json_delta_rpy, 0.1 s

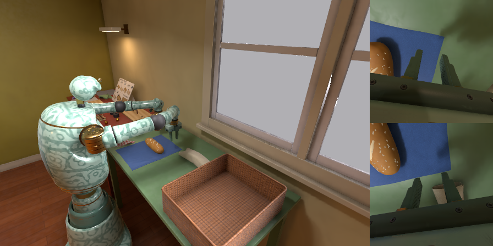R 617 -103 103, 0 0 -100, 100 1 0, 38. L 638 144 86, 0 1 -100, 100 0 0, 34. Base. Camera -78 -1149 819, 55 72 -43, 80 -61 0

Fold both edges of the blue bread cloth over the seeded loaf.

{"right": {"position": {"x": 7.9, "y": -1.9, "z": -13.0}, "rotation": {"roll": -0.1, "pitch": 0.2, "yaw": 0.0}, "grip": 0.31}, "left": {"position": {"x": 2.3, "y": 0.3, "z": -10.4}, "rotation": {"roll": -0.1, "pitch": 0.1, "yaw": 0.0}, "grip": 0.29}}
